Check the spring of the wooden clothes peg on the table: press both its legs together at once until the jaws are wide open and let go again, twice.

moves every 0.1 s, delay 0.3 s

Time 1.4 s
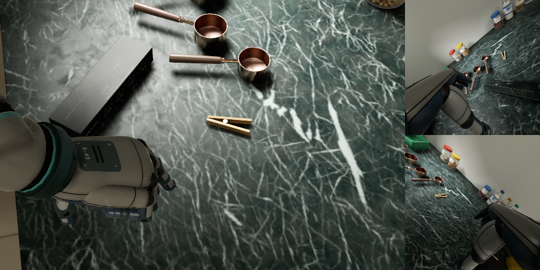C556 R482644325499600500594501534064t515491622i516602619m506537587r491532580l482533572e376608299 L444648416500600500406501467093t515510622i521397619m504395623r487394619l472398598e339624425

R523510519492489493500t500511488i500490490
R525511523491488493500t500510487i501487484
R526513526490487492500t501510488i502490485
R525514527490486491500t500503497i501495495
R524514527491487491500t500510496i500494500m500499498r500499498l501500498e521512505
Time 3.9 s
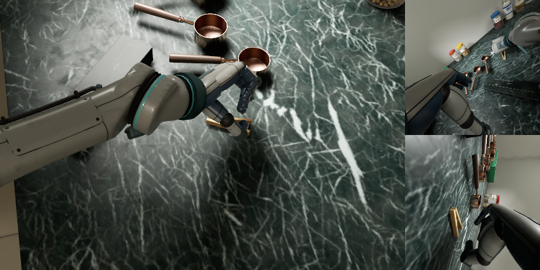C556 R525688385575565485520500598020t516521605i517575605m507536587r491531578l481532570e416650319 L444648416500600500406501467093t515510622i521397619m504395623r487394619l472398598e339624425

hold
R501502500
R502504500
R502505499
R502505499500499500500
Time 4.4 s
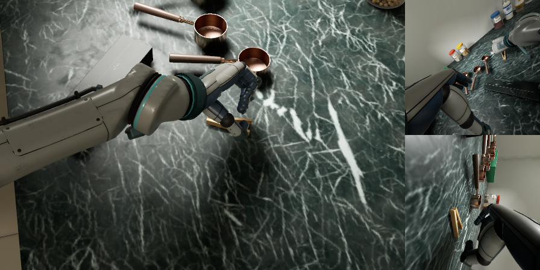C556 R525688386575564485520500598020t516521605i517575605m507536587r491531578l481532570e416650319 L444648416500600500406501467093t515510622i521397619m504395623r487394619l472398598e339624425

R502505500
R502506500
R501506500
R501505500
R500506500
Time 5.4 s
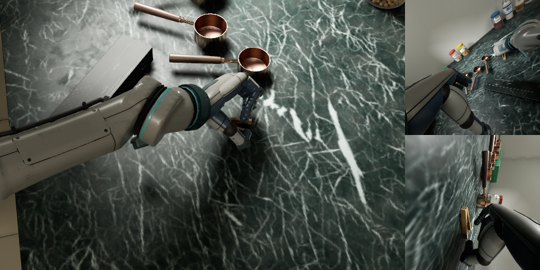C556 R526694385575564486519500598020t516521605i517575605m507536587r491531578l481532570e417653319 L444648416500600500406501467093t515510622i521397619m504395623r487394619l472398598e339624425

R500506500
R500506500
R500500500
hold
Rt502500500
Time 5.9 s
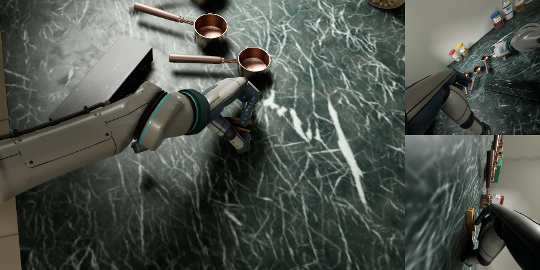C556 R526696385575564486519500598020t515521605i517575605m507536587r491531578l481532570e417654319 L444648416500600500406501467093t515510622i521397619m504395623r487394619l472398598e339624425

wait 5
Rt501499501
hold
hold
R501500500t501504499i501495500
hold
Ri501495500
Rt500504499i500495499
Rt500503500i500495500
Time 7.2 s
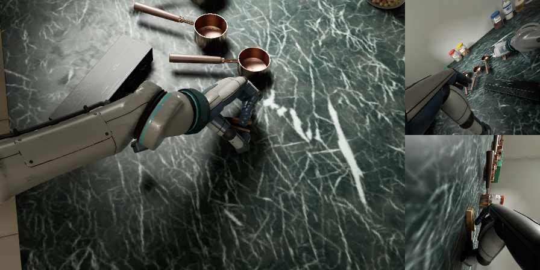C556 R526696385575565486519500598020t516521605i517575605m507536587r491531578l481532570e417654319 L444648416500600500406501467093t515510622i521397619m504395623r487394619l472398598e339624425

Ri500495500
Rt501503500i501495500
Rt500502500i500498500
Rt500506497i501493496m500499498r500499498l501500499
Rt501513494i503486491m500498496r500499496l502499497
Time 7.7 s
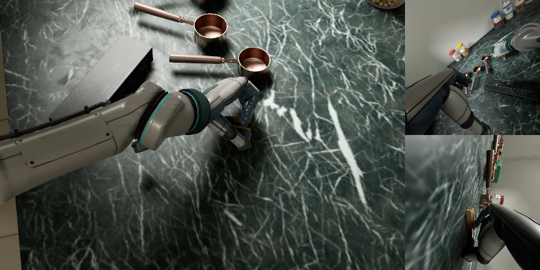C556 R526696385575565486519500598010t517526604i518567605m507536587r491531578l481532570e418654319 L444648416500600500406501467093t515510622i521397619m504395623r487394619l472398598e339624425

Rt501514494i503485491m500498496l502499496
Rt501510496i502489495m500498496r500499496l502500496
Rt501510497i501493498m500498496r500499496l502500496
Rm500498496r500499496l501499496
Rt501511496i501492497m500499496r500499496l501499496
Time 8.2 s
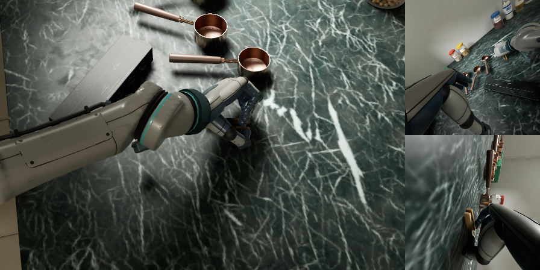C556 R526696385575565486519500598001t517531603i519560602m507535584r492531575l482531568e418654319 L444648416500600500406501467093t515510622i521397619m504395623r487394619l472398598e339624425

Rt501511495i502490495m500499496r500499496l501499496
Ri502489494m500499496r500499496l501500497
Rm500499496r500499496l500500497
Rm500499496r500499496
R500501500
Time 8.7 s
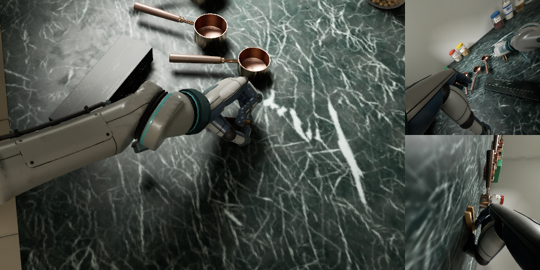C556 R526696385575565486519500598000t518534603i519560604m507532578r492529570l484530561e418654319 L444648416500600500406501467093t515510622i521397619m504395623r487394619l472398598e339624425

Rm500500497r500500497l500501499
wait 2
Rt500505497i501494497r500500499
Rt500501500i500499500m500500501r500500501l500499501
Rt500498500i500502500
Rt500496500i499503500
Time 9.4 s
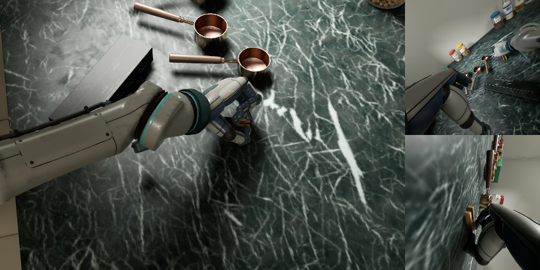C556 R526696385575564486519500598000t518535603i519560604m507531572r492528565l483531557e418654319 L444648416500600500406501467093t515510622i521397619m504395623r487394619l472398598e339624425

R500502500t499491499i499505499m500501504r500500503l500500502
Rt498487501i499508499m500502508r499502505l500501505
Rt499487501i499509498m500502509r500501505l500502510
Rt500494500i499509499m499503509r499502508l500502510
Ri499504500m499503507r500502506
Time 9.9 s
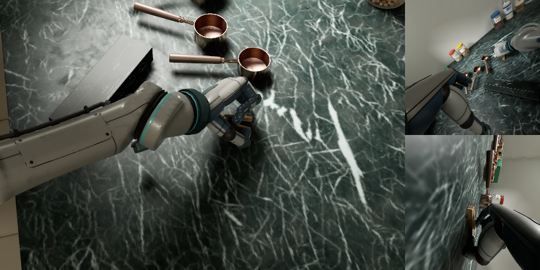C556 R526696385575564486519500598005t517530604i517568606m507532573r492528567l483530558e417654319 L444648416500600500406501467093t515510622i521397619m504395623r487394619l472398598e339624425

Rt502500499i500499501r500501503
Ri500497501r500501502l500501502
Rm500501501l500501502
Rt502499499i500498500
hold
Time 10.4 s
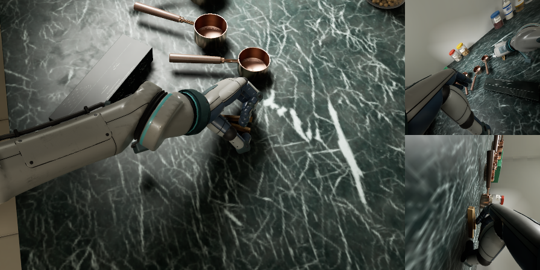C556 R526696385575564486519500598021t516521605i516578605m506535585r492531577l482532569e417654319 L444648416500600500406501467093t515510622i521397619m504395623r487394619l472398598e339624425

Rl500500501
Rt502499499
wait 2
Rt501504499i500495500
Rt501505499i501495500
Ri501495500
Rt501504500i501495500
Ri501495499
Ri500495499
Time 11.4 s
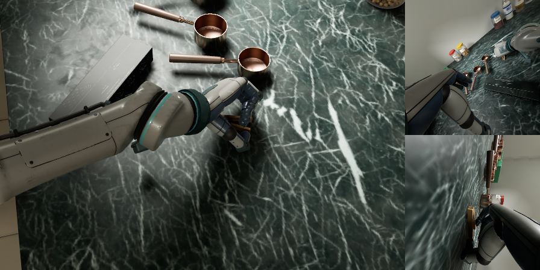C556 R526696385575565486519500598014t517525604i517571605m506536586r492531578l482532571e417654319 L444648416500600500406501467093t515510622i521397619m504395623r487394619l472398598e339624425

Rt500502500i500495499
Rt500503500i500495499
Rt500502499i500497499r500500499l501500500
Rt501511495i502488494m500499497r500499496l501499497
Rt502519490i504480487m500498496l502499496
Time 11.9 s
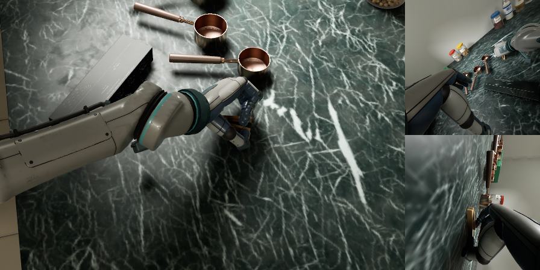C556 R526696385575565486519500598009t517528604i518567605m506536586r492531578l482532571e417654319 L444648416500600500406501467093t515510622i521397619m504395623r487394619l472398598e339624425

Rt503522489i505478486m500498496r500499496
Rt503520490i504482489m500498496r500499496l502499496
Rt502516494i501489496m501498496r500499496l501499496
Rt502514494i502491497m501499496r500499496
Rt502515492i502488494m500499496r500499496l501499496
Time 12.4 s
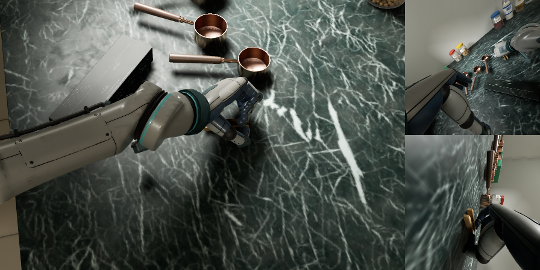C556 R526696385575565486519500598000t517533602i520558601m506535583r492531575l483531567e417654319 L444648416500600500406501467093t515510622i521397619m504395623r487394619l472398598e339624425

Rt503517489i503485490m500499496r500499496l501500496
R500502500t501510495i500490494m500499499r500500498l501500499
Rt500501500i499498499m500500502r500501502l500500502
Rt500497500i500502500
Rt499495500i499504500m500501502
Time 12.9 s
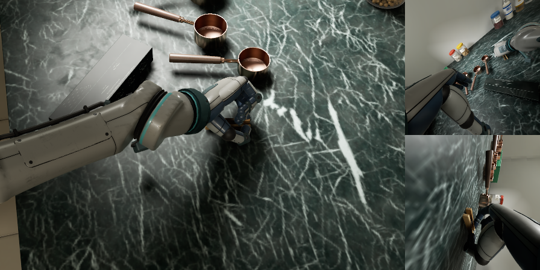C556 R526696385575564486519500598000t518535604i520560603m507532576r492529569l484530560e417654319 L444648416501600500406501467093t515510622i521397619m504395623r487394619l472398598e339624425

Rt499491499i499507500m500501503r500500502l500500502
Rt498490500i498508499m500502505r499501503l499501504
Rt498489501i498509500m500503506
Rt499495500i497508501m500503505r499501503l500501503
Ri498503501r500501503l500501502
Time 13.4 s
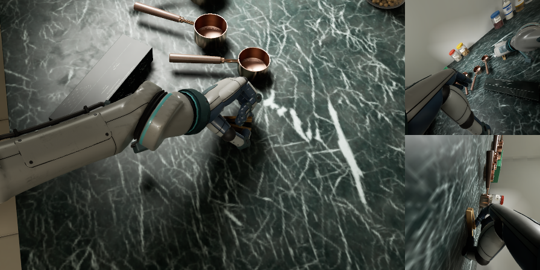C556 R526696385575565486519500598008t517527604i519568604m507533580r492530573l483530563e417653319 L444648416500600500406501467093t515510622i521397619m504395623r487394619l472398598e339624425

Rt502501499i500499501m499501502l500501502
Ri500497500l500501502
Rl500501504
R500497501t500495502i499504500m500500501l500501503
R500490501t500494502
R500479500t499496502
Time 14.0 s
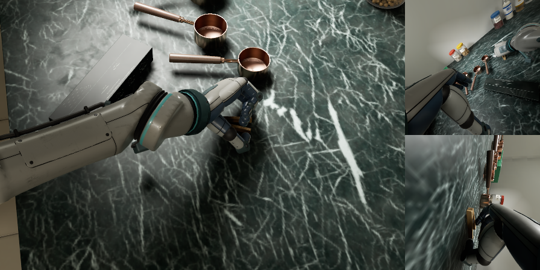C556 R526696385575565486519500598019t516522605i517575605m506536586r491532577l482531568e417654319 L444648416500600500406501467093t515510622i521397619m504395623r487394619l472398598e339624425

R499468499i500501500
R497459498
R494454497
R492456495
R491462494
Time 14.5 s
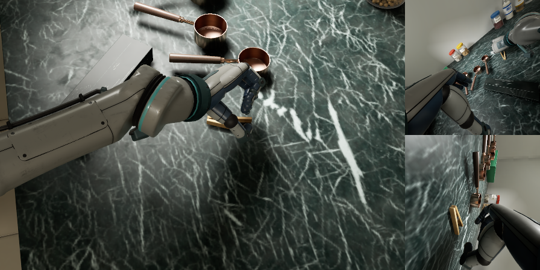C556 R526686385575564486519500598025t516517607i516579605m506536587r491532578l482532570e417652319 L444648416500600500406501467093t515510622i521397619m504395623r487394619l472398598e339624425

R492475495
R496488497
hold
hold
R500500500
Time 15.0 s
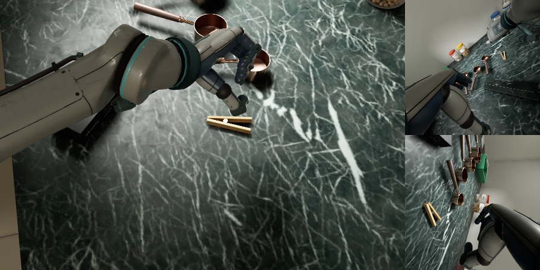C556 R522666383575564486519500598025t516517607i516579605m506536587r491532578l482532570e414643317 L444648416500600500406501467093t515510622i521397619m504395623r487394619l472398598e339624425

hold
hold
hold
hold
hold
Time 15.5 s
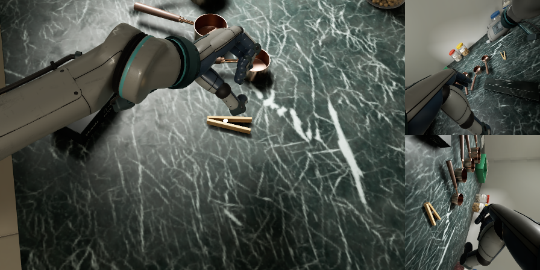C556 R522666383575565486519500598025t516517607i516579605m506536587r491532578l482532570e414642316 L444648416500600500406501467093t515510622i521397619m504395623r487394619l472398598e339624425

hold
hold
hold
hold
hold
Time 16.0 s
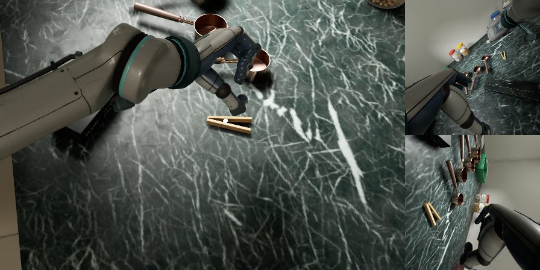C556 R522666383575565486519500598025t516517607i516579605m506536587r491532578l482532570e414642316 L444648416500600500406501467093t515510622i521397619m504395623r487394619l472398598e339624425

done
